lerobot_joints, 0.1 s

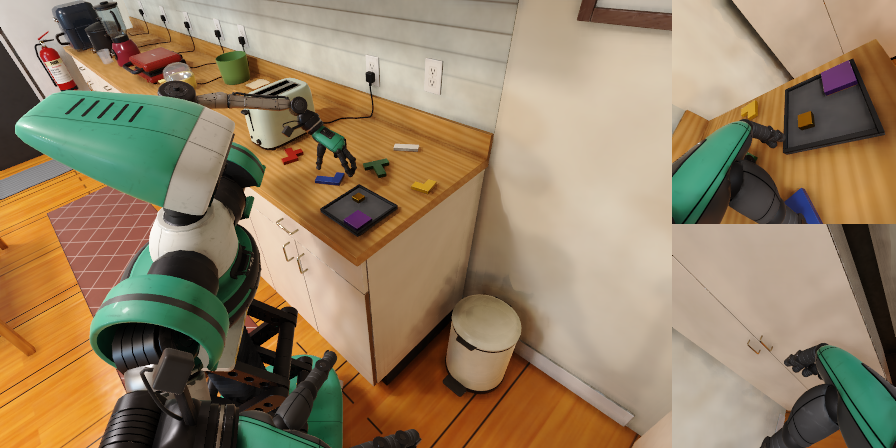R joints 24 44 54 141 -106 104 -87, 361 -350 329, 64 68 -36, 69 -72 -12, 96, tips 15 -12 123, 21 106 124, 4 106 125, -13 107 122, -28 104 102. L joints 67 135 -74 122 135 -47 -52, 282 484 77, 1 0 -100, -91 42 -1, 96, tips 15 12 123, 24 -105 125, 7 -105 125, -10 -41 66, -22 -39 59. Torso joints 248. Base. Camera 380 -525 737, -9 75 -66, 99 2 -11
{"right_j1.pos": 23.7, "right_j2.pos": 44.2, "right_j3.pos": 54.0, "right_j4.pos": 141.3, "right_j5.pos": -106.1, "right_j6.pos": 104.3, "right_j7.pos": -87.3, "right_grip.pos": 100, "right_thumb_x.pos": 14.9, "right_thumb_y.pos": -12.1, "right_thumb_z.pos": 123.1, "right_index_x.pos": 21.1, "right_index_y.pos": 105.7, "right_index_z.pos": 124.2, "right_middle_x.pos": 3.9, "right_middle_y.pos": 106.3, "right_middle_z.pos": 125.3, "right_ring_x.pos": -12.6, "right_ring_y.pos": 106.7, "right_ring_z.pos": 121.6, "right_little_x.pos": -28.1, "right_little_y.pos": 104.4, "right_little_z.pos": 102.2, "left_j1.pos": 67.0, "left_j2.pos": 135.2, "left_j3.pos": -73.9, "left_j4.pos": 122.3, "left_j5.pos": 134.5, "left_j6.pos": -46.7, "left_j7.pos": -52.2, "left_grip.pos": 100, "left_thumb_x.pos": 14.6, "left_thumb_y.pos": 11.7, "left_thumb_z.pos": 123.1, "left_index_x.pos": 23.9, "left_index_y.pos": -105.1, "left_index_z.pos": 124.6, "left_middle_x.pos": 6.5, "left_middle_y.pos": -105.1, "left_middle_z.pos": 125.4, "left_ring_x.pos": -9.9, "left_ring_y.pos": -40.5, "left_ring_z.pos": 65.9, "left_little_x.pos": -21.5, "left_little_y.pos": -39.0, "left_little_z.pos": 59.2, "t1.pos": 247.8, "forward.pos": 0.0, "left.pos": 0.0, "turn_left.pos": 0.0}

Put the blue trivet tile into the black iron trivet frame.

{"right_j1.pos": 23.6, "right_j2.pos": 44.0, "right_j3.pos": 54.0, "right_j4.pos": 141.3, "right_j5.pos": -106.3, "right_j6.pos": 104.3, "right_j7.pos": -87.4, "right_grip.pos": 100, "right_thumb_x.pos": 14.9, "right_thumb_y.pos": -12.0, "right_thumb_z.pos": 123.1, "right_index_x.pos": 21.1, "right_index_y.pos": 105.6, "right_index_z.pos": 124.3, "right_middle_x.pos": 3.9, "right_middle_y.pos": 106.3, "right_middle_z.pos": 125.3, "right_ring_x.pos": -12.6, "right_ring_y.pos": 106.7, "right_ring_z.pos": 121.6, "right_little_x.pos": -28.1, "right_little_y.pos": 104.3, "right_little_z.pos": 102.2, "left_j1.pos": 67.7, "left_j2.pos": 135.5, "left_j3.pos": -78.0, "left_j4.pos": 116.0, "left_j5.pos": 136.3, "left_j6.pos": -46.9, "left_j7.pos": -55.9, "left_grip.pos": 100, "left_thumb_x.pos": 14.7, "left_thumb_y.pos": 11.8, "left_thumb_z.pos": 123.4, "left_index_x.pos": 23.8, "left_index_y.pos": -105.3, "left_index_z.pos": 124.6, "left_middle_x.pos": 6.4, "left_middle_y.pos": -106.0, "left_middle_z.pos": 125.3, "left_ring_x.pos": -9.9, "left_ring_y.pos": -40.5, "left_ring_z.pos": 65.9, "left_little_x.pos": -21.3, "left_little_y.pos": -39.1, "left_little_z.pos": 59.3, "t1.pos": 248.5, "forward.pos": 0.0, "left.pos": 0.0, "turn_left.pos": 0.0}
